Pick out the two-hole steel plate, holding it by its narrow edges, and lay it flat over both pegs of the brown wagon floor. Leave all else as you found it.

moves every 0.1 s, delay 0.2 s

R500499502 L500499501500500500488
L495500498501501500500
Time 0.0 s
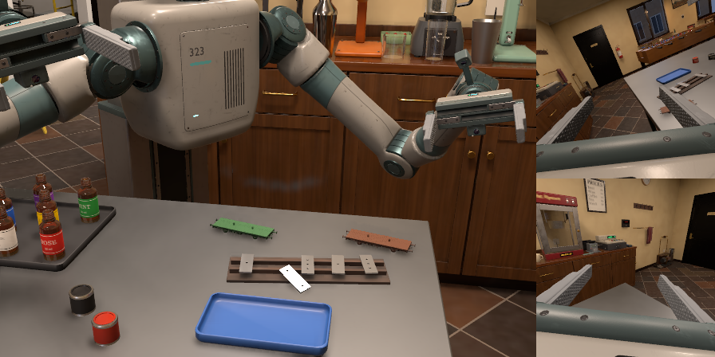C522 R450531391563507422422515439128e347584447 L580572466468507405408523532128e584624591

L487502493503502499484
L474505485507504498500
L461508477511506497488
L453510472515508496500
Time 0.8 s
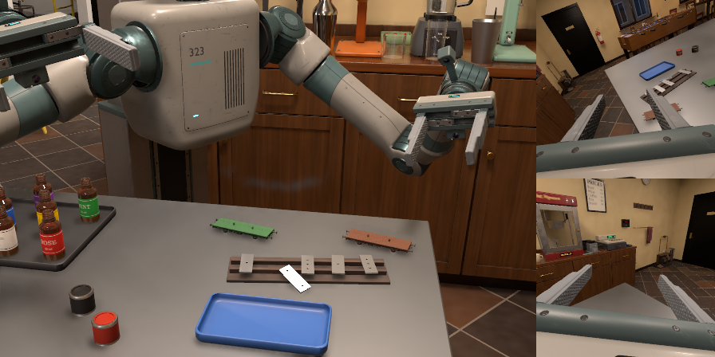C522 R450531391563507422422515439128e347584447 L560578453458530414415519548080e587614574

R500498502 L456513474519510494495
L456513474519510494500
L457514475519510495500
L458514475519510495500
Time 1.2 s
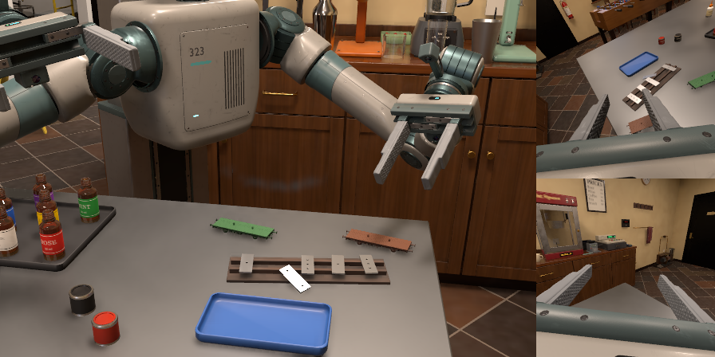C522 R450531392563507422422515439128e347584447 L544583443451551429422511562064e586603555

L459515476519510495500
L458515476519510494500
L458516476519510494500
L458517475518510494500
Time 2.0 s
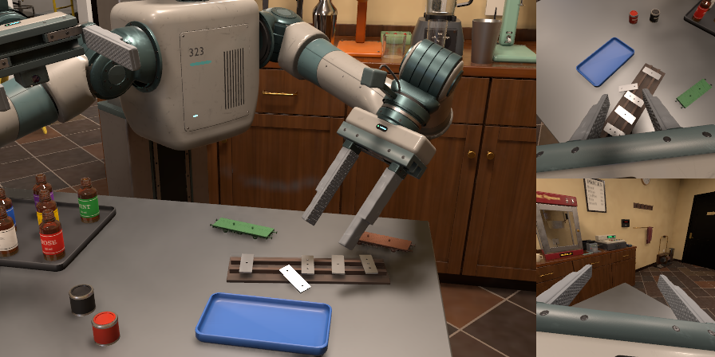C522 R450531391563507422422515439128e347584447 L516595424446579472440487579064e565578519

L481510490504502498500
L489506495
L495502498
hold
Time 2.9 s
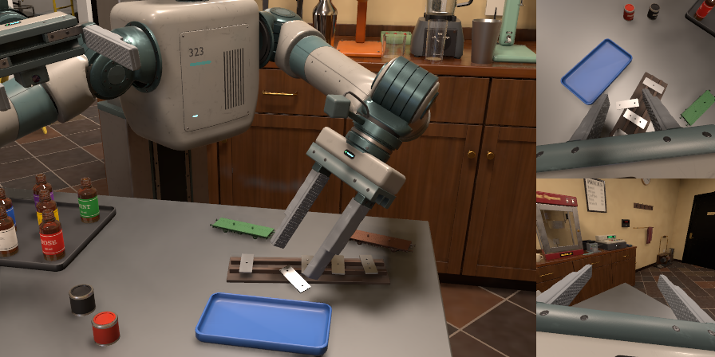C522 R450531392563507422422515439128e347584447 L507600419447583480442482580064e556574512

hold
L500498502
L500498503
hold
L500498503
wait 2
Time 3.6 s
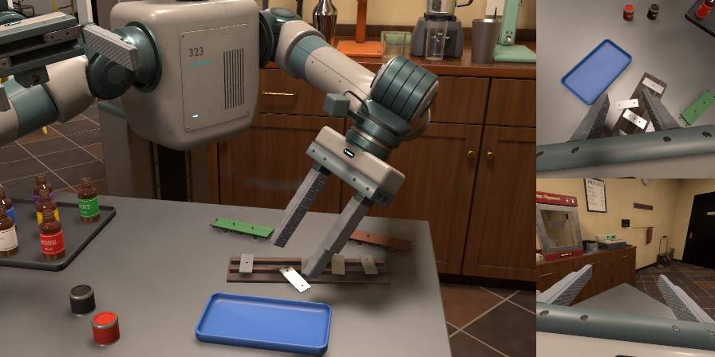C522 R450531392563507422422515439128e347584447 L507599420447583480442483580064e556574512

hold
L500500501500500500491
L501502501
L501504501
L501505502501500500500
L500505502
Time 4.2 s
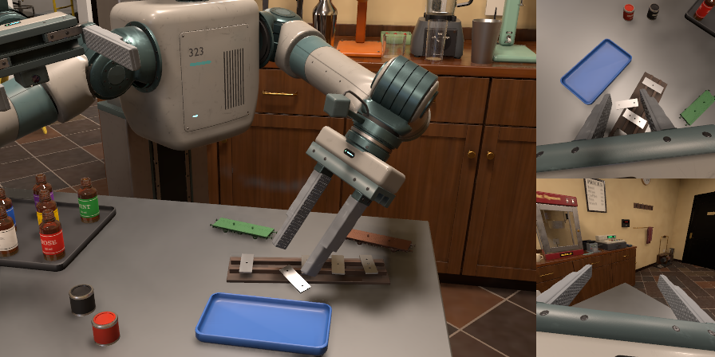C522 R450531392563507422422515439128e347584447 L507600420447583480442482580055e556574512

L500505503501500501500
L500506503501501501500
L500506503
L500506503501500500500
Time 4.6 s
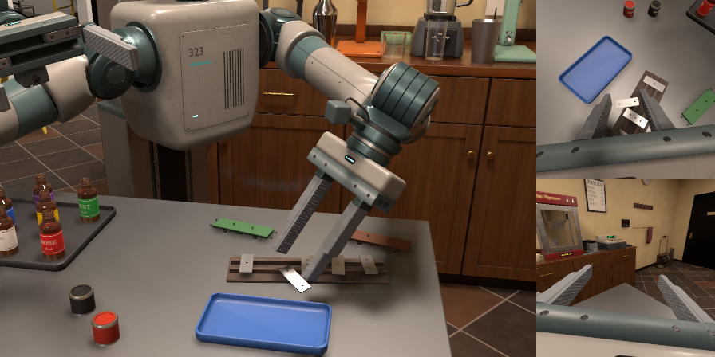C522 R450531392563507422422515439128e347584447 L508602420447583481442481580055e556575512

L500506503
L500506504
L500506504
L500505504
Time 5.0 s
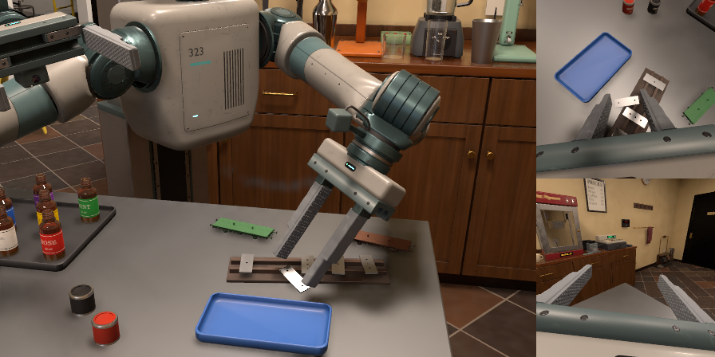C522 R450531392563507422422515439128e347584447 L508604420447583482443480580055e556577512

L500504503
L500503502
L500502502
L500501502
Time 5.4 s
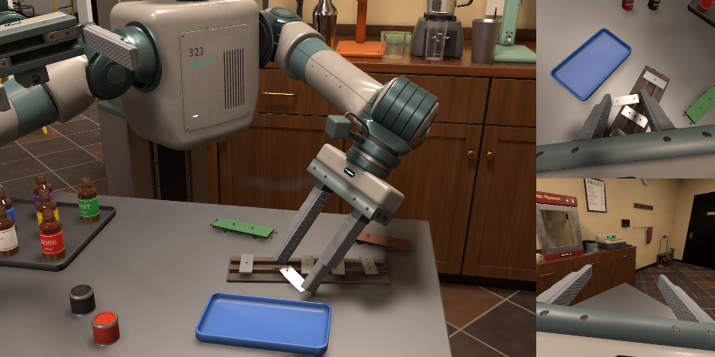C522 R450531392563507422422515439128e347584447 L508607421447583482443480579055e556578513

L501501502
hold
L500499501
L500499502
hold
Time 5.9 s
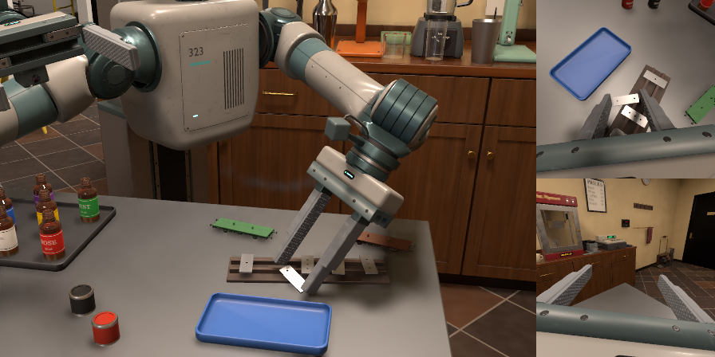C522 R450531392563507422422515439128e347584447 L508607421447583482443480580055e557578513

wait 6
L500500502500500500495
hold
L500499501500500500495
L500499501
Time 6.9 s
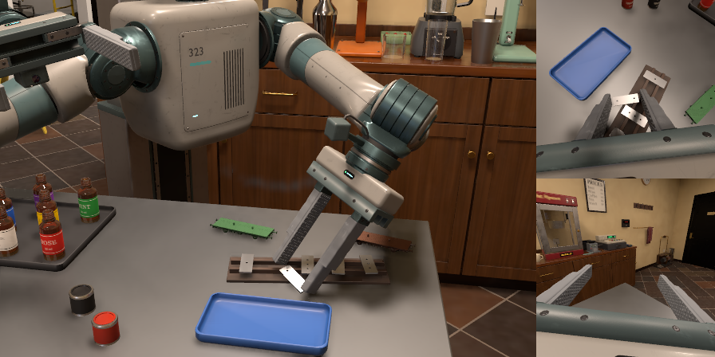C522 R450531392563507422422515439128e347584447 L508607421447583482443480580050e557579513

hold
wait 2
L501490500
L503481500499498500500
L512470504496493499500
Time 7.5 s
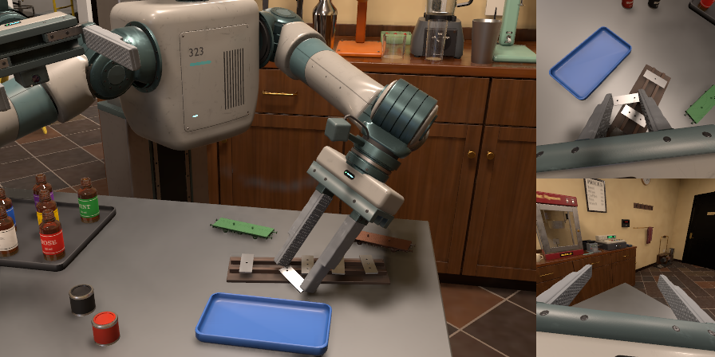C522 R450531392563507422422515439128e347584447 L508607421447583482443480580049e557578513

L522467512493488499500
L531472519491484498500
L535481524491482499500
L536490524490482499500
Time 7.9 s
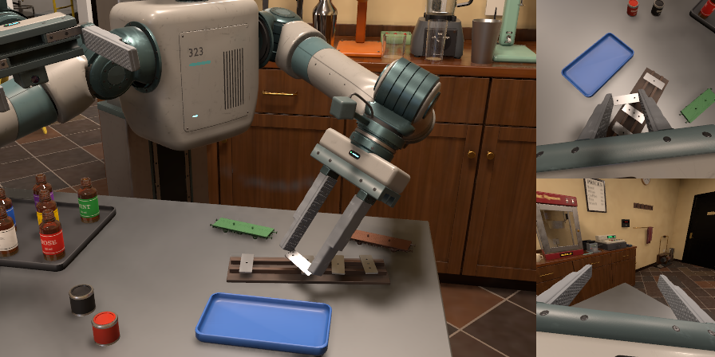C522 R450531391563507423423515439128e347584447 L513598423450582473435485575049e565578519

L536496524490482498500e533526539
L536501524491482498500e528527539
L536504524491483498500
L534506522493485498500
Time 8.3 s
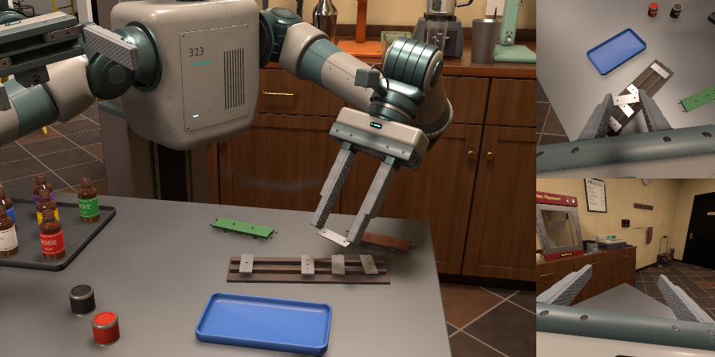C522 R450531392563507423423515439128e347584447 L525595431461579453420495560049e578586533

L530508520494488499500
L523507515496492499500
L516506511
L509503506499498500500
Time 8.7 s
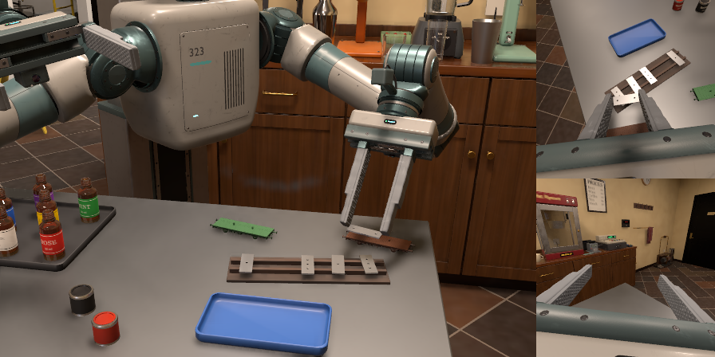C522 R450531392563507423423515439128e347584447 L536597438471575440411501545049e585593545

hold
L502500502
hold
hold
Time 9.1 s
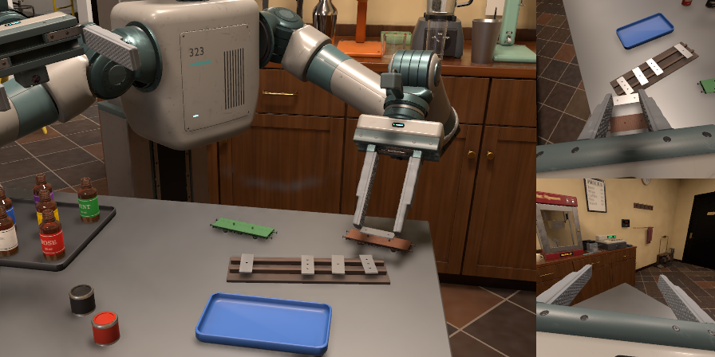C522 R450531392563507422422515439128e347584447 L540599440473574439409502542049e586594547

hold
L501500508
L503501515
L505504522500501501500
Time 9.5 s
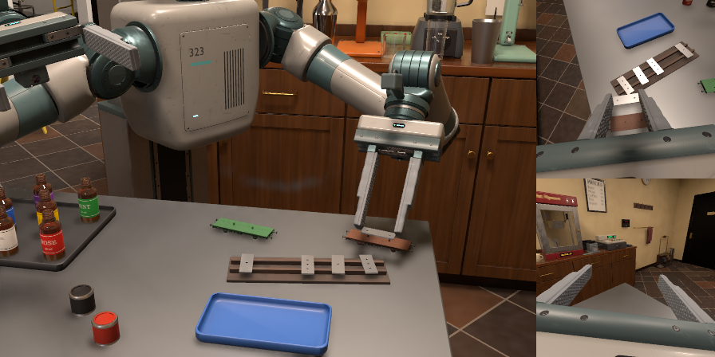C522 R450531391563507422422515439128e347584447 L540599440473574439409502542049e586594547

L506506523501501502500
L505508521
L503509516
L502509510
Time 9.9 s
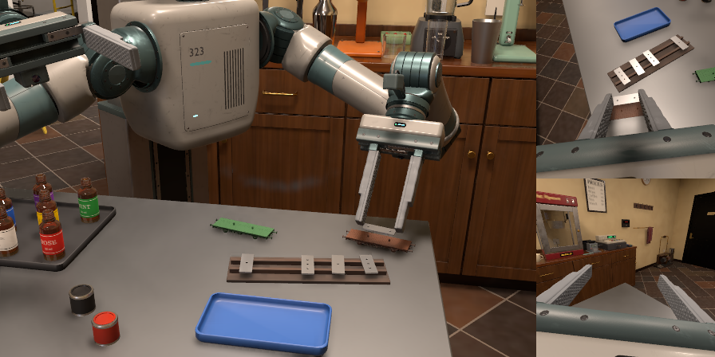C522 R450531392563507422423515439128e347584447 L542601447472574439410501543049e588597554

L501508506
hold
hold
hold
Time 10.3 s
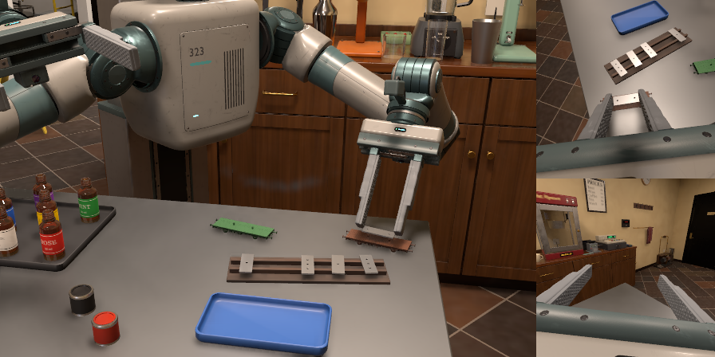C522 R450531392563507422422515439128e347584447 L542604450471574440410500543049e589599557

hold
L500500501
hold
L500501501
L500502501
L500502501
L500502501
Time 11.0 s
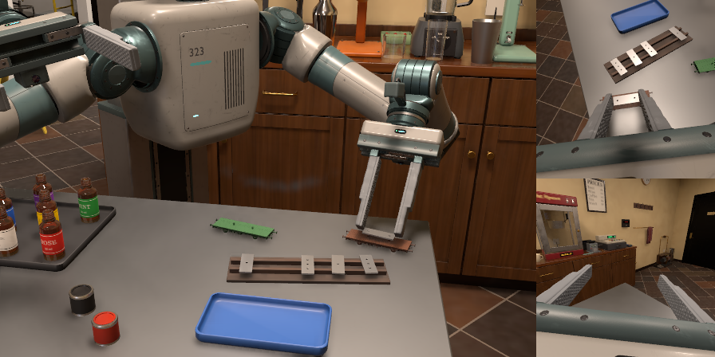C522 R450531392563507422422515439128e347584447 L542604450472574440410500543049e589600557

L500502501
L500502501
L500502501
hold
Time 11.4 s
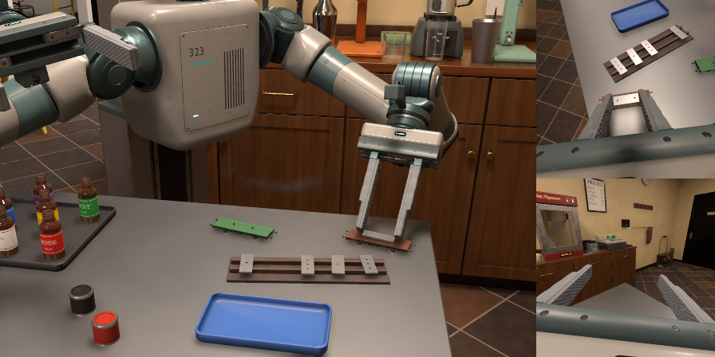C522 R450531392563507422422515439128e347584447 L542606449472574440410500543049e589600557

hold
L500500502500500500514
hold
hold
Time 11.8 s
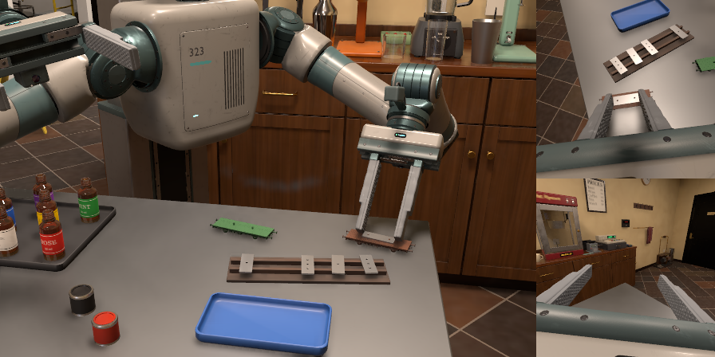C522 R450531392563507422422515439128e347584447 L542606449471574439410500543057e589600557

hold
L500496502
L500488503
L502474506
L505461511
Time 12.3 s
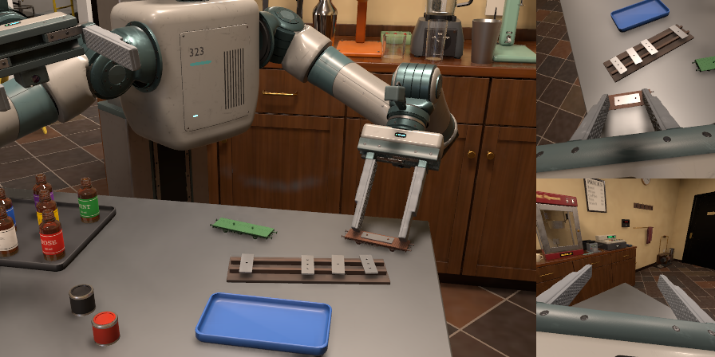C522 R450531392563507422422515439128e347584447 L542605450471574440410500543063e589600557

L508455516500500500526e510476497
L509458520
L508466520
L507475517
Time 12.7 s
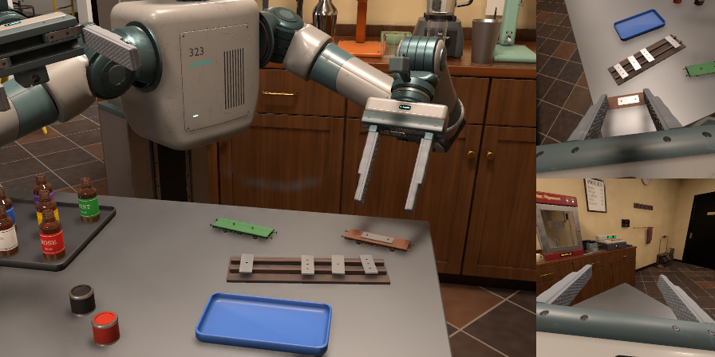C522 R450531392563507422422515439128e347584447 L545591454472574439410500543090e592592556

L505484512
hold
hold
hold
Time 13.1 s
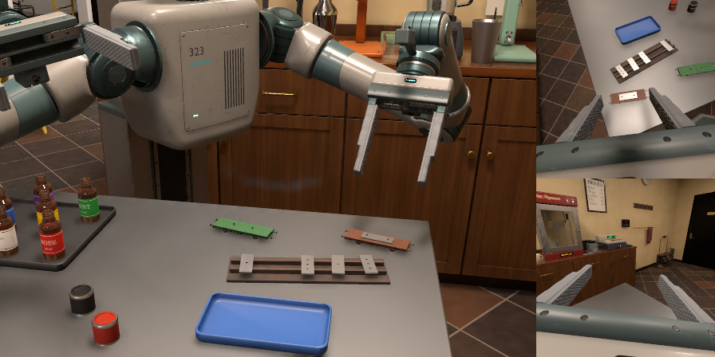C522 R450531392563507422422515439128e347584447 L546585458471574440410500543089e595588558

hold
hold
hold
hold
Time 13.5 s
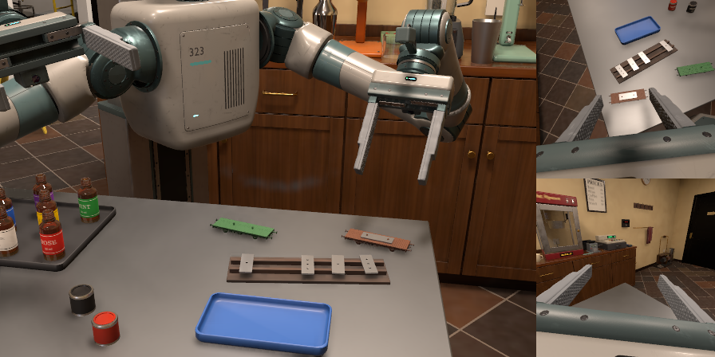C522 R450531392563507422422515439128e347584447 L546585458471574440410500543089e595588558

hold
hold
hold
hold
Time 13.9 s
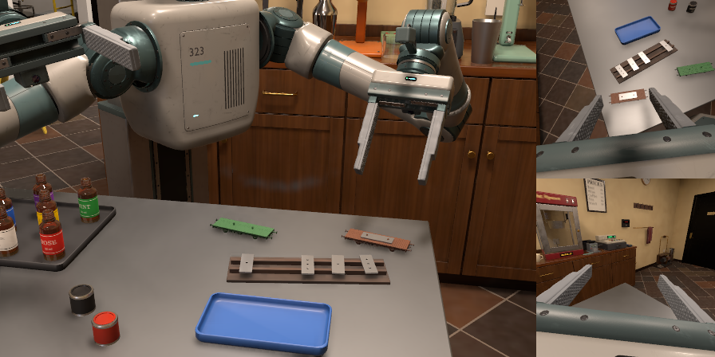C522 R450531392563507422422515439128e347584447 L546585458471574440410500543089e595588558

done
